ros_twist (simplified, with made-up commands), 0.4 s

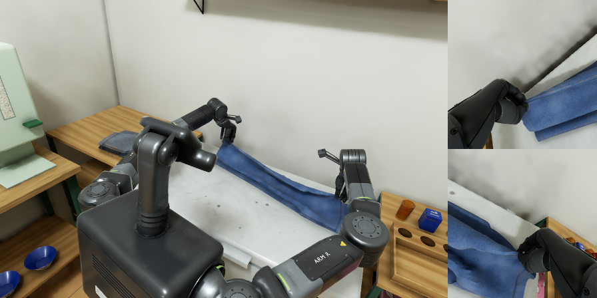R 705 -256 938, -17 1 -99, 98 -9 -17, 0, tips 16 50 120, 22 59 127, 3 53 124, -12 49 122, -28 51 110. L 725 280 952, -9 -1 -100, -100 -3 9, 0, tips 21 -51 119, 21 -62 127, 5 -48 122, -12 -49 122, -28 -52 110. Base. Camera -181 -325 1577, 70 49 -52, 60 -80 7

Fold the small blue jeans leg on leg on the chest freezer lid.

right_twist: {linear: {x: 0.050, y: 0.001, z: -0.074}, angular: {x: 0.02, y: 0.10, z: -0.11}}
right_gripper: {position: 0.000}
right_thumb: {thumb_x: 0.000, thumb_y: 0.000, thumb_z: 0.000}
right_index: {index_x: 0.000, index_y: 0.000, index_z: 0.000}
right_middle: {middle_x: -0.001, middle_y: -0.002, middle_z: 0.001}
right_ring: {ring_x: 0.000, ring_y: 0.000, ring_z: 0.000}
right_little: {little_x: 0.000, little_y: 0.000, little_z: 0.000}
left_twist: {linear: {x: 0.060, y: 0.003, z: -0.094}, angular: {x: 0.00, y: 0.02, z: 0.00}}
left_gripper: {position: 0.000}
left_thumb: {thumb_x: 0.000, thumb_y: 0.000, thumb_z: 0.000}
left_index: {index_x: 0.000, index_y: 0.000, index_z: 0.000}
left_middle: {middle_x: 0.000, middle_y: 0.000, middle_z: 0.000}
left_ring: {ring_x: 0.000, ring_y: 0.000, ring_z: 0.000}
left_little: {little_x: 0.000, little_y: 0.000, little_z: 0.000}
cmd_vel: {linear: {x: 0.000, y: 0.000}, angular: {z: 0.000}}
